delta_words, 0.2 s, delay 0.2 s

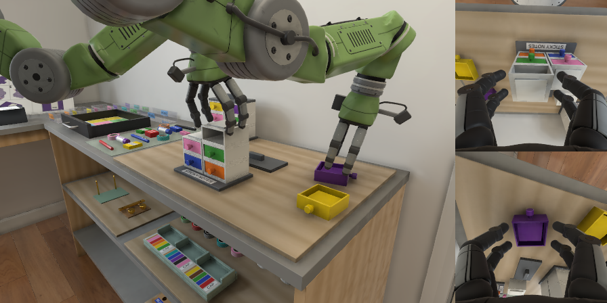R 247 217 579, -18 98 10, -49 0 -87, 72, tips 18 -44 147, 18 43 147, -18 43 147, -18 -43 147. L -22 128 587, 14 98 14, -70 0 72, 84, tips 18 50 147, 18 -50 147, -18 -49 147, -18 50 147. Base. Camera 275, -1 32 95, 100 2 0

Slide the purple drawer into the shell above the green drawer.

R right 1 down 28 tipaway 0 close 10t500505500i500495500m500495500r500505500 L right 1 up 27 away 20 tipnear 1 ccw 9 tipleft 1 open 2t500501500i500499500m500498500r500501500 B500500500
